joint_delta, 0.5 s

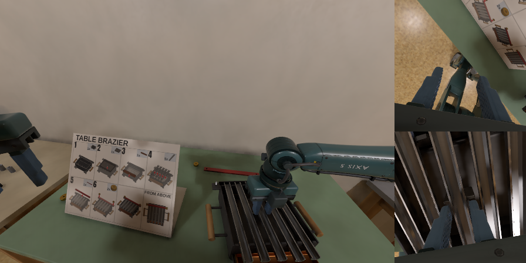R joints 100 59 -103 129 -88 84 -108, 346 -211 114, 0 -1 -100, -3 -100 1, 27. L joints 130 75 -92 123 -60 113 79, 299 310 312, 0 0 -100, 41 -91 0, 50. Torso joints 352. Base. Camera 120 -5 507, 88 -5 -48, -5 -100 0

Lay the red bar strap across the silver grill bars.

R557451526383578542657525 B500500500
